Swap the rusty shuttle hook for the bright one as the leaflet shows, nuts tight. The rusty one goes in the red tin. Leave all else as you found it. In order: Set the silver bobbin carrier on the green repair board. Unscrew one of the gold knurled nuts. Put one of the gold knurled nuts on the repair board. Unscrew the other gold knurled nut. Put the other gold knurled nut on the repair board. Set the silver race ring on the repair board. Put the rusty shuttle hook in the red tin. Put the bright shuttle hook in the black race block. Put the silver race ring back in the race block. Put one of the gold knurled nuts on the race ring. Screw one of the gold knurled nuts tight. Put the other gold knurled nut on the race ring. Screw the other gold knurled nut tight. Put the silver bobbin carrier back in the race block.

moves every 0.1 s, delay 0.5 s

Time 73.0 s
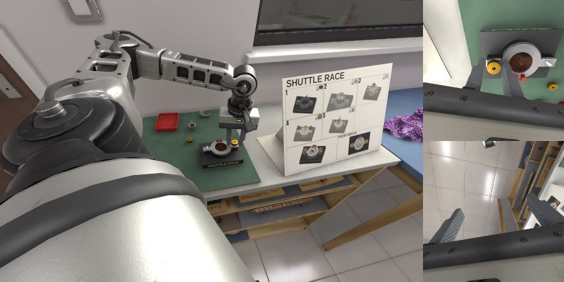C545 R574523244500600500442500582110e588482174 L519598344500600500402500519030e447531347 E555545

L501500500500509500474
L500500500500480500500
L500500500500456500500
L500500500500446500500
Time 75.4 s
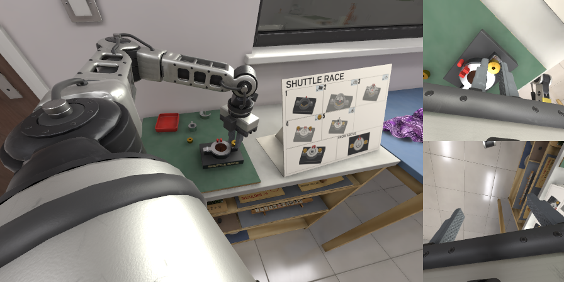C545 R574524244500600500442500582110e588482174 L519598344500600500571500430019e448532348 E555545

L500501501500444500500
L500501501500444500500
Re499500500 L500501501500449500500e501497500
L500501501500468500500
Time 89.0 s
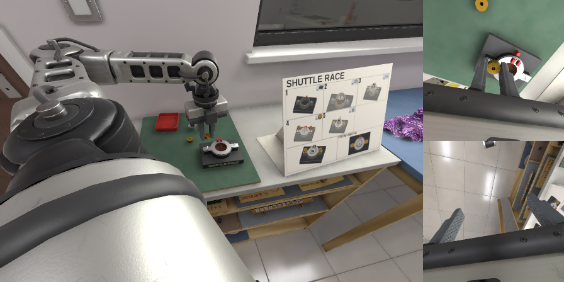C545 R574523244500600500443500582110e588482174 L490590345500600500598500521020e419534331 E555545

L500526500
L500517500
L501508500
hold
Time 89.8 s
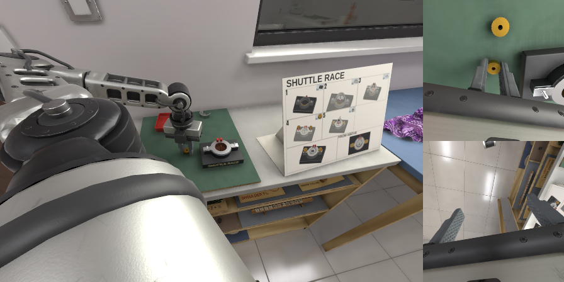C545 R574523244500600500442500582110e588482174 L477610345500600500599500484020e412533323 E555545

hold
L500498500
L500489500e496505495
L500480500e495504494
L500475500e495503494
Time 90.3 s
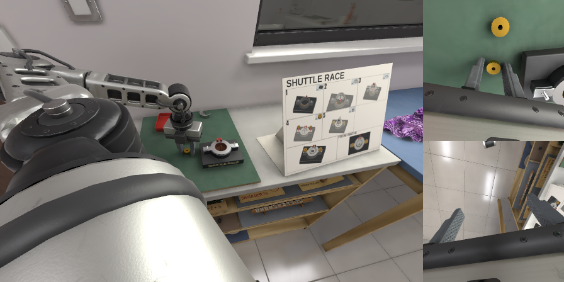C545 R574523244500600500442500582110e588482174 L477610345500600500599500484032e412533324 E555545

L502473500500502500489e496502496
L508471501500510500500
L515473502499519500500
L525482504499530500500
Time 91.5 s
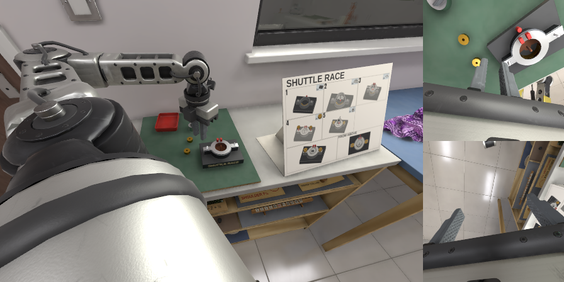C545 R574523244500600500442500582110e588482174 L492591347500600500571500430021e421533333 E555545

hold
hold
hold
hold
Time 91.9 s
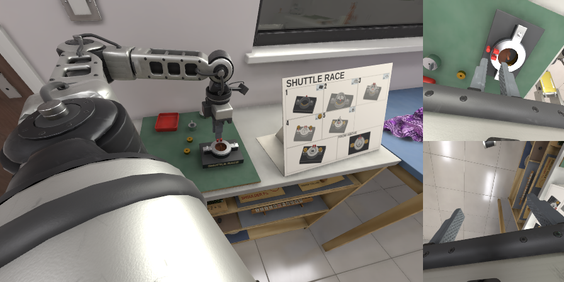C545 R574523244500600500442500582110e588482174 L505592349500600500524500403021e433532341 E555545

L500506500
L500513500
L500514500
L500511500
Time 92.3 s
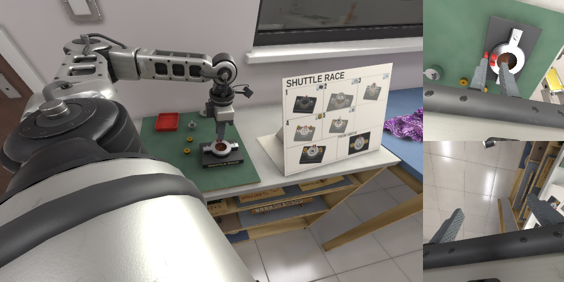C545 R574523244500600500442500582110e588482174 L506593349500600500517500401021e435532342 E555545

L500507500
L500502500501500499500
L500500500
L500500500500500500500
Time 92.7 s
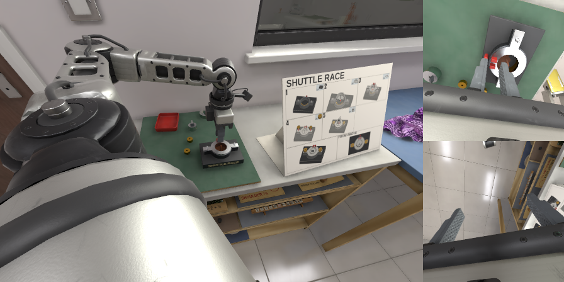C545 R574523244500600500442500582110e588482174 L506596349500600500517500401021e435532342 E555545

hold
L500500500500500500478
hold
hold
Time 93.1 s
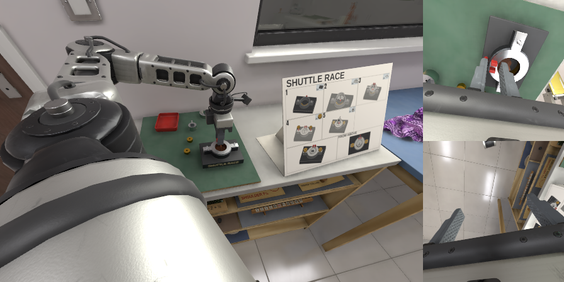C545 R574523244500600500442500582110e588482174 L506599349501600500517500401021e435533342 E555545

hold
L500495500
L500485500
L499479506
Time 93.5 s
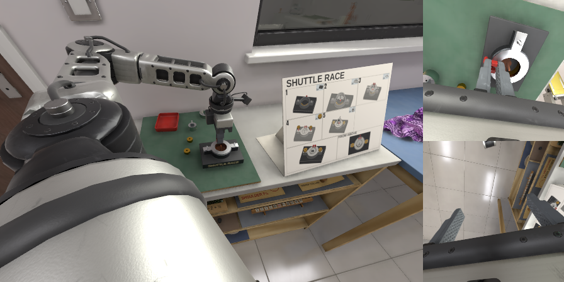C545 R574523244500600500442500582110e588482174 L506599349500600500517500401009e435533342 E555545

L496479517
L493486530
L491494540
L491502544
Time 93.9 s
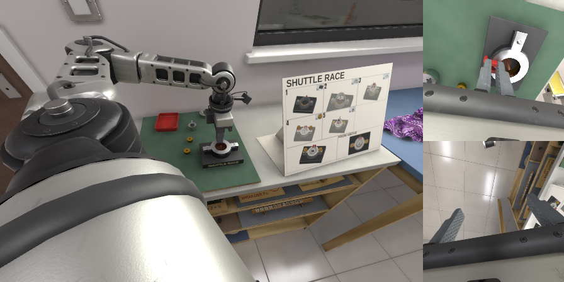C545 R574523244500600500442500582110e588482174 L506596349500600500517500401009e435532342 E555545

L491509542
L493517532
L496527518
L499531508
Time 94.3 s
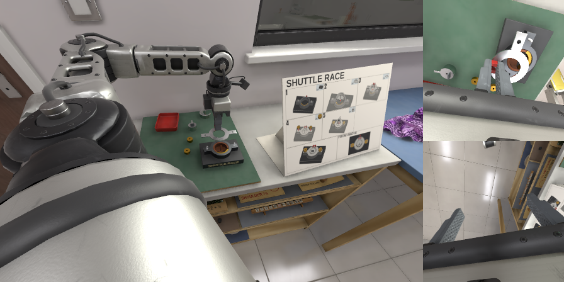C545 R574523244500600500442500582110e588482174 L504590359500600500517500401009e434532342 E555545

L500531502e505501503
L500526500e505500504
L500518500
L500509500
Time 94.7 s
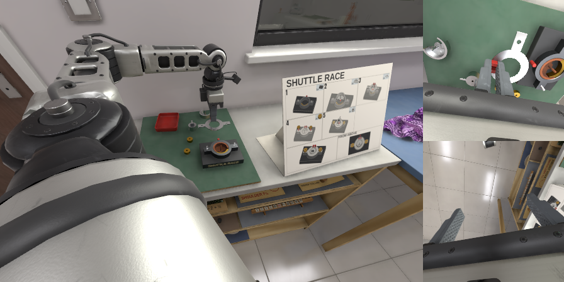C545 R574523244500600500442500582110e588482174 L501595374500600500517500401009e436532343 E555545

L499504499
hold
hold
L500500500500500500513
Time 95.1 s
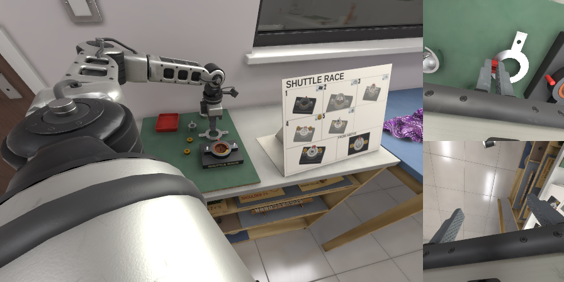C545 R574524244500600500442500582110e588482174 L501609376500600500517500401009e439534344 E555545

hold
hold
hold
L500498500
L500488500
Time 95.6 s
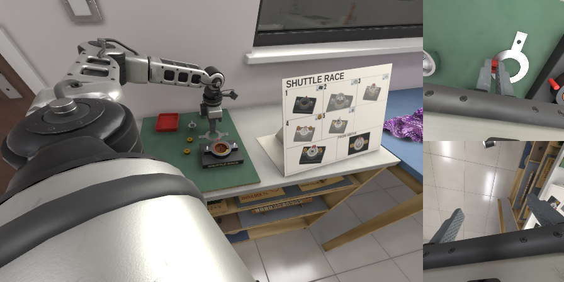C545 R574523244500600500442500582110e588482174 L500610375500600500517500401009e439534344 E555545

L500478500
L501471499
L501469496499500500496
L503471485
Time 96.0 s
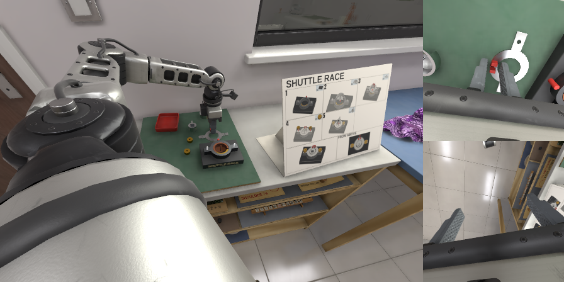C545 R574523244500600500442500582110e588482174 L500610375500600500517500401022e439534344 E555545

L506476471
L508487458
L510496451
L511500449500500501500
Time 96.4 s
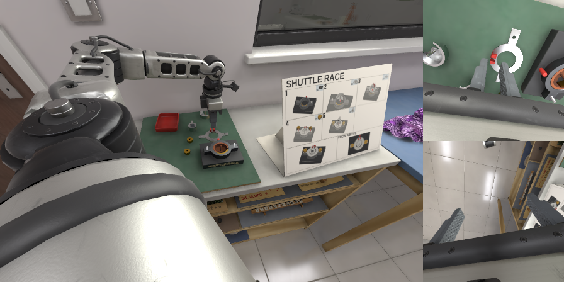C545 R574523244500600500442500582110e588482174 L501598375501600500517500401018e436532343 E555545

L510501453
L507506466
L504511481
L502508492
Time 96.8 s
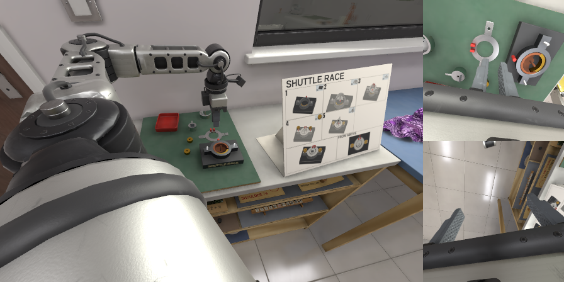C545 R574523244500600500442500582110e588482174 L503591361501600500517500401018e434532342 E555545

hold
hold
L500500500
L500501500
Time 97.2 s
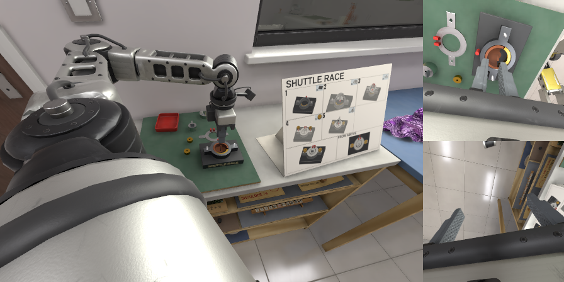C545 R574523244500600500442500582110e588482174 L507594343500600501517501401018e435532343 E555545

L500507500
L499513500
L499514500
L500512500
hold
L500502500
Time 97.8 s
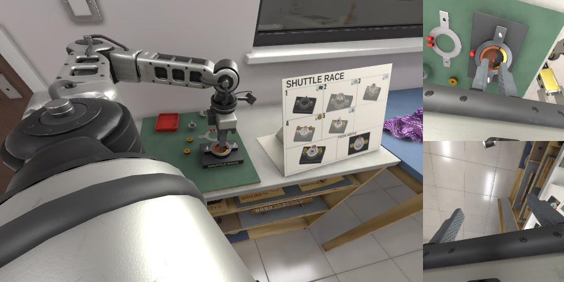C545 R574523244500600500442500582110e588482174 L507594342500600500517500401018e436532343 E555545

hold
L500500500500500500482
hold
hold
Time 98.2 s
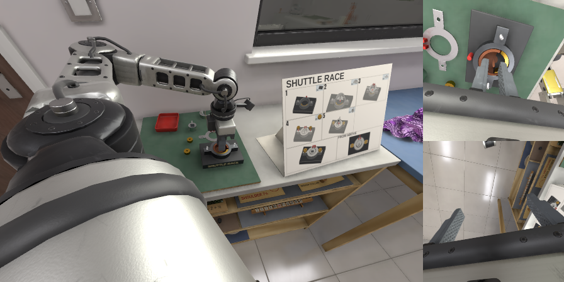C545 R574523244500600500442500582110e588482174 L507600342500600500517500401018e436533343 E555545

hold
L500494500
L500483500
L498473502500501500500
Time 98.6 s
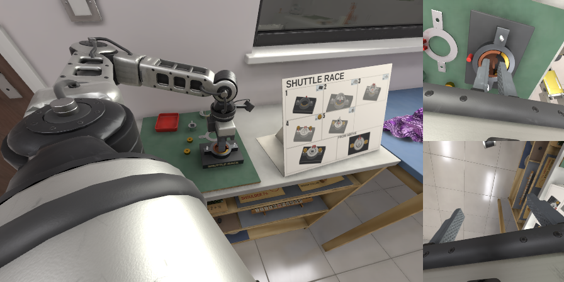C545 R574523244500600500442500582110e588482174 L507600342500600500517500401003e436533343 E555545

L493469506500503500500
L482475514500508500500
L469488525500513500500
L460496533500517500500
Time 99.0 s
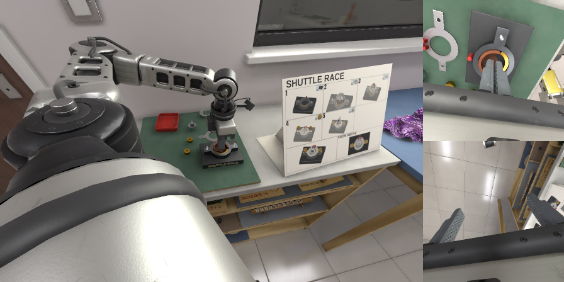C545 R574523244500600500442500582110e588482174 L507598342500600500517500401003e436533343 E555545

L457500535500518500500
L457500535500518500500
Re500500500 L457500535500518501500e481503483
L457500535500519501500e486504486
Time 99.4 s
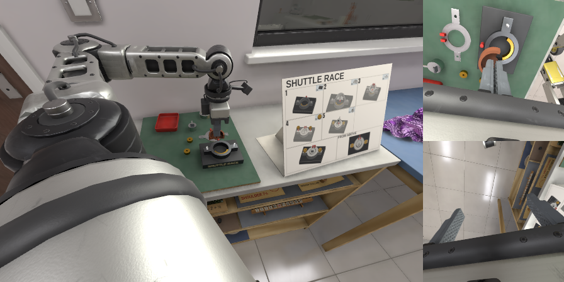C545 R574523244500600500442500582110e588482174 L499587349500600500505500400003e428532338 E555545

L457500535501519500500e489502489
L457501535501518500500e492500491
L457501535500518501500e496500496
L462506531500517501500e499500499
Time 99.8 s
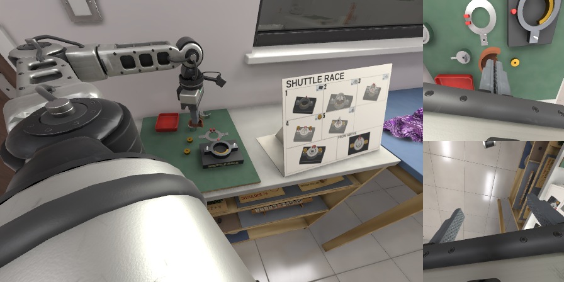C545 R574523244500600500442500582110e588482174 L483587362501600500482500402003e419531331 E555545

L469517525501514500500
L479524517501510500500
L490524508
L498518502
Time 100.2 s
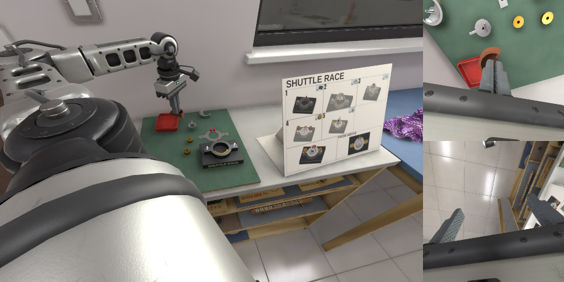C545 R574523244500600500442500582110e588482174 L462587380500600499453500412003e414532326 E555545

L501508500
hold
hold
L500500500
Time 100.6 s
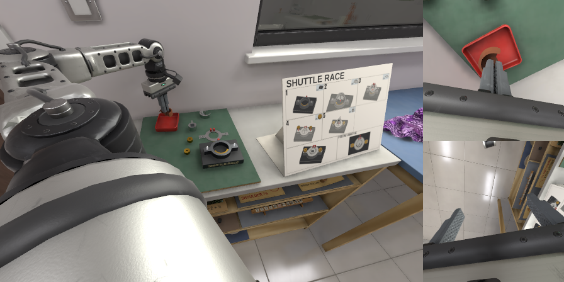C545 R574523244500600500442500582110e588482174 L452594387500600500440500420003e414532326 E555545

L500505500
L501513500
L501517501
L500516501
L500511500
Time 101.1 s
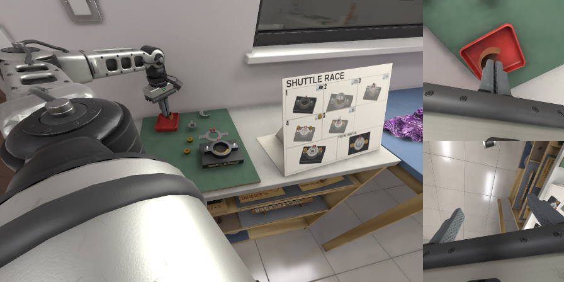C545 R574523244500600500442500582110e588482174 L452598387500600500440500420003e414532326 E555545

hold
hold
L500500500
hold
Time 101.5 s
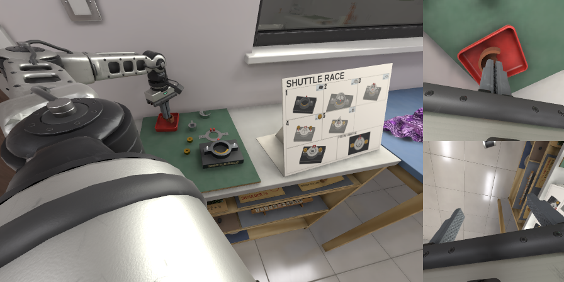C545 R574523244500600500442500582110e588482174 L452602388500600500440500420003e415532327 E555545

L500500500500501500515
hold
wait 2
L500494500
L501485500
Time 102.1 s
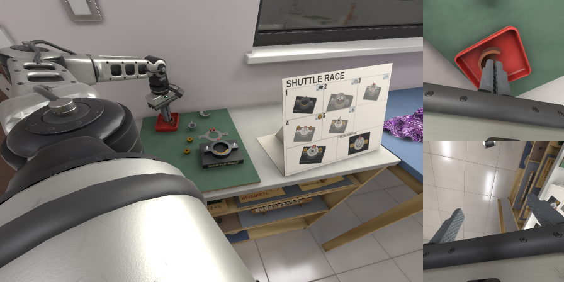C545 R574523244500600500442500582110e588482174 L452605388500600500440500420003e416532328 E555545

L509481503500505500500
L524485509500514500500
L537492514500521500500
L544497516500525501500
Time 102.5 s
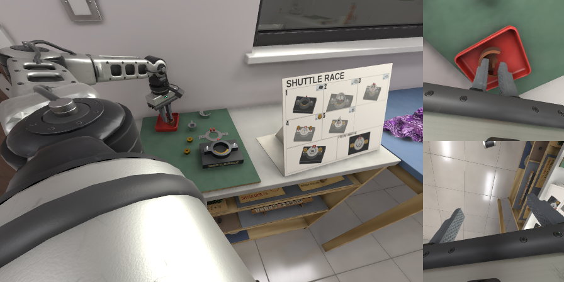C545 R574523244500600500442500582110e588482174 L452605387500600500440500420018e416532328 E555545

L546499516500527501500
L546500517500527500500
L545500517500526499500
Re500499500 L542501515500524500500e538499518
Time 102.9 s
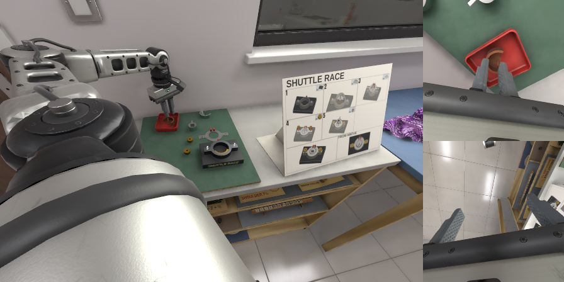C545 R574523244500600500442500582110e588482174 L457598389500600500432500427018e418531330 E555545

L534503512500520500500
L521506508501513500500
L510508503501506500500
L503504501
